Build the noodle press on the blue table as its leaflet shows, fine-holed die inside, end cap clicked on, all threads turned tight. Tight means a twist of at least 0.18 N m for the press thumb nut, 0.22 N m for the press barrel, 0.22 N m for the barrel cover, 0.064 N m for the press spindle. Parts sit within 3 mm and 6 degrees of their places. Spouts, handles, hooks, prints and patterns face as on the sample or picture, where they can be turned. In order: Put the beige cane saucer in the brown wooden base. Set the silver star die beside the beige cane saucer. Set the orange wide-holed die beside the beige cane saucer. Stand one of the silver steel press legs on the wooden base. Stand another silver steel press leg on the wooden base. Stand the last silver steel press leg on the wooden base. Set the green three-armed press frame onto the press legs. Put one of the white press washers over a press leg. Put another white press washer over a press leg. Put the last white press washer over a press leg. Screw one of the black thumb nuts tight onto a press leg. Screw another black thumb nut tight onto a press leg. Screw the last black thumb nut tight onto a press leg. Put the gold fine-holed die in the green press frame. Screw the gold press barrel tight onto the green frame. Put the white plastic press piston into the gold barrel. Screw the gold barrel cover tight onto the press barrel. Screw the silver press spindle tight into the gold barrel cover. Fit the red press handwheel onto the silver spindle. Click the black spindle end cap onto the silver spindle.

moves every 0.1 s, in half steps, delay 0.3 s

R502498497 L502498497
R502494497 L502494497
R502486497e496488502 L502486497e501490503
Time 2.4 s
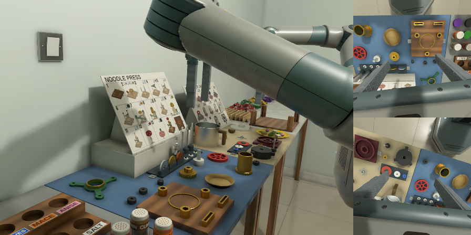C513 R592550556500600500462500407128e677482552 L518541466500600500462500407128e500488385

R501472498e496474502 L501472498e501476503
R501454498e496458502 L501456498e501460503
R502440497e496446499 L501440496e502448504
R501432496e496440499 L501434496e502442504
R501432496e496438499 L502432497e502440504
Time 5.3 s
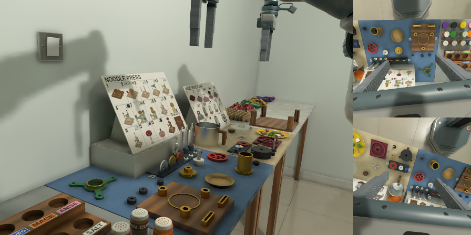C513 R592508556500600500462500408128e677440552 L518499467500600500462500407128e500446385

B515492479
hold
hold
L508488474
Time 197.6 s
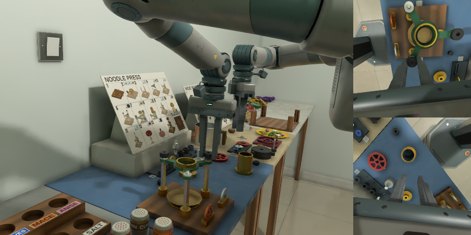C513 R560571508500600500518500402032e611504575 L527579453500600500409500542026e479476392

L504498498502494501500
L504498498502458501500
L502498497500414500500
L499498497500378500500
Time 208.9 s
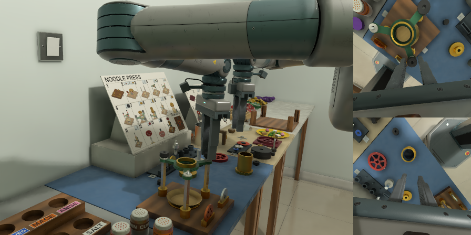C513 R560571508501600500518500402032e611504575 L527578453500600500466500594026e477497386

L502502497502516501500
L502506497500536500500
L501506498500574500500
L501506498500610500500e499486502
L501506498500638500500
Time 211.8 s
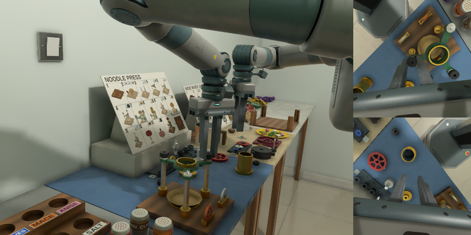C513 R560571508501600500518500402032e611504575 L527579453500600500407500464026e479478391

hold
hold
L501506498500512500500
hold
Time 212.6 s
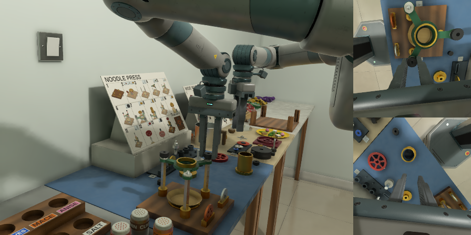C513 R560571508501600500518500402032e611503575 L527579453500600500409500542026e480475393

hold
hold
L504498498502494501500e500496500
L502498497502456501500
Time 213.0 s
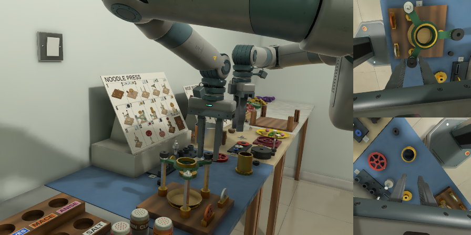C513 R560571508501600500518500402032e611503575 L527579453500600499409500542036e479476393

L502498497502414501500
L501498498500378500500e498512496
L501498498500362500500
L499498497500356500500
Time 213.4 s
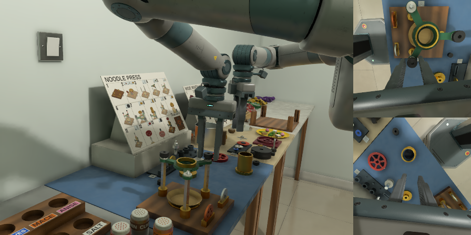C513 R560571508501600500518500402032e611503575 L527579453500600500406500533036e480476393

L501498496500352500500e496516492
L502498497501352498500
L501498498501352498500
L501498498500352500500e496518492
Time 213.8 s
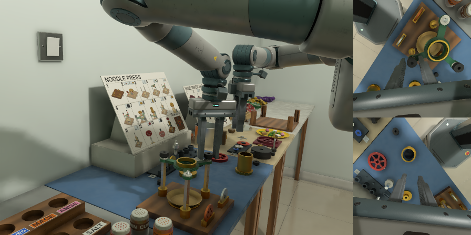C513 R560571508501600500518500402032e611504575 L527579453500600500407500463036e479478392

L499498497500352500500
L501498498500352500500
L502498497500352500500e495516489
L502498497500352500500
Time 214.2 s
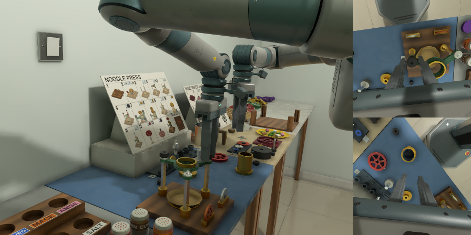C513 R560571508501600500518500402032e611503575 L527579453500600500461500408036e478480391

L502498497500352500500
L501498498502352501500
L501498498502352501500e497518493
L499498497500352500500
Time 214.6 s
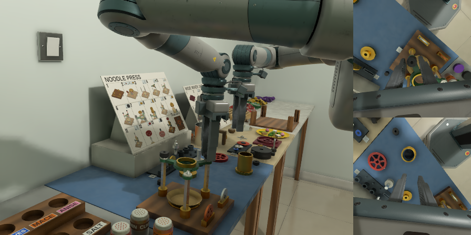C513 R560571508501600500518500402032e611503575 L527579453500600500537499407036e478483390

L501498498500352500500
L501498498500352500500
L501498498500352500500e497524493
L502498497500352500500
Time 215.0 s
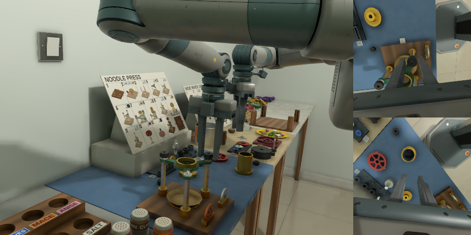C513 R560571508501600500518500402032e611503575 L527579453500600500592500461036e478486389

L501498496500352500500e499516494
L502498497502352501500
L502498497502352501500
L501496498500352500500
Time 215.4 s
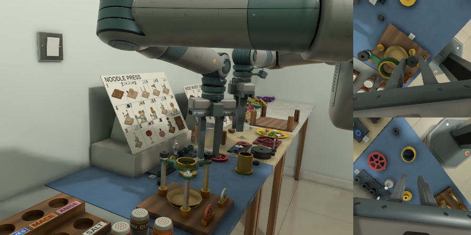C513 R560571508501600500518500402032e611503575 L527579453500600500596500528036e477490388

L499498497500352500500e501524496
L499498497500352500500
L499498497500360500500
L502498497500396500500
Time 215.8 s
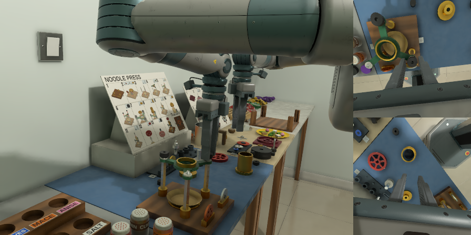C513 R560571508501600500518500402032e611504575 L527579453500600500539500592036e477493387

L501498498500438500500e499510497
L501498498
L501500498500492500464
L501500498500498500500
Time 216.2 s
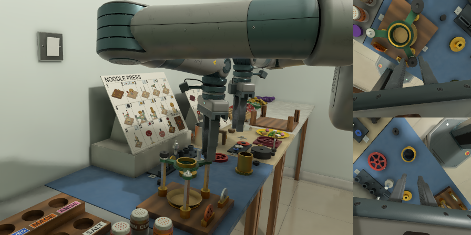C513 R560571508501600500518500402032e611503575 L527579452500600500477500597036e477496386

hold
hold
L501500498500502500500
L501502498500516500500
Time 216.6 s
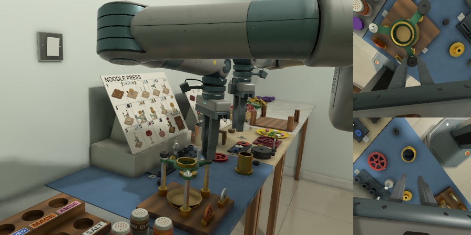C513 R560571508501600500518500402032e611504575 L527579453500600500466500594026e477497386

L501506498500538500500
L502506497502576501500e501490503
L502506497502610501500
L502506497500636500500
L501506498500648500500e499478504
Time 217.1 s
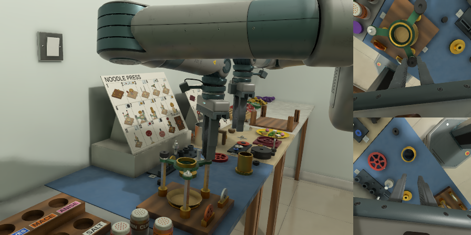C513 R560571508501600500518500402032e611504575 L527579453500600500475500597026e477496386

L499506497500654500500
L501506496500656500500
L501506496500658500500e501482506
L502506497500658500500
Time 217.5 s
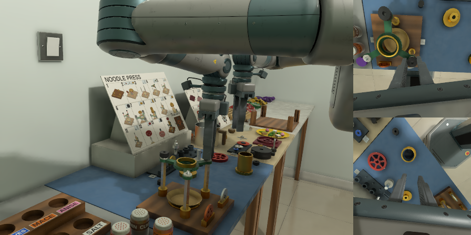C513 R560571508501600500518500402032e611504575 L527579453500600500542500591026e477493387

L502506497500658500500e502476508
L502506497500656500500
L501506496500656500500
L499506497500656500500
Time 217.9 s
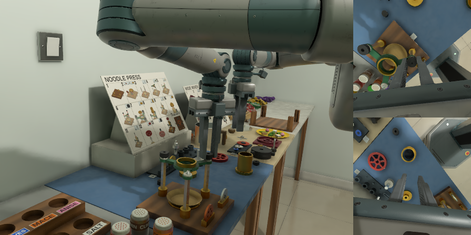C513 R560571508500600500518500402032e611504575 L527579453500600500595500531026e477490387

L499506497500656500500e501480506
L499506497502656501500
L499506497502658501500
L499506497502658501500
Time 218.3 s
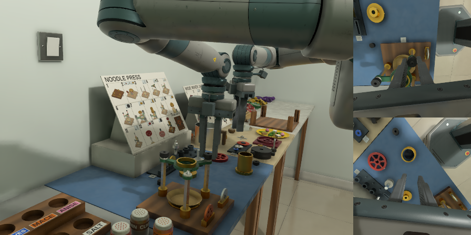C513 R560571508501600500518500402032e611503575 L527579453501600500587499451026e478486389

L499506497502658501500e504484508
L499506497500656500500
L499506497500656500500
L501506498500656500500e503484509
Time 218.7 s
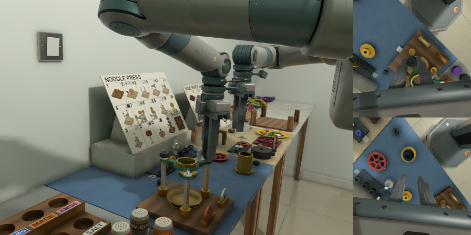C513 R560571508500600500518500402032e611503575 L527579453500600500533500406026e478483389

L501506498502656501500
L501506498502658501500
L501506498502658501500e505484511
L501506498502658501500
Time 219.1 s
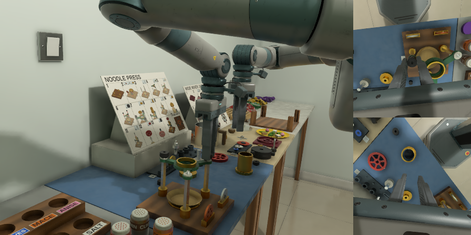C513 R560571508500600500518500402032e611504575 L527579453501600500454500411026e479480390

L501506498502656501500
L501506496502648501500e504486508
L501506496499610502500
L502506497499566502500
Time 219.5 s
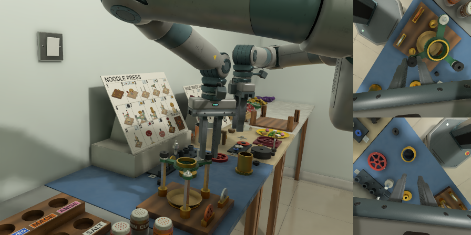C513 R560571508501600500518500402032e611504575 L527579453501600500401501484026e479477392

L501506498499530502500
hold
L501506496
hold
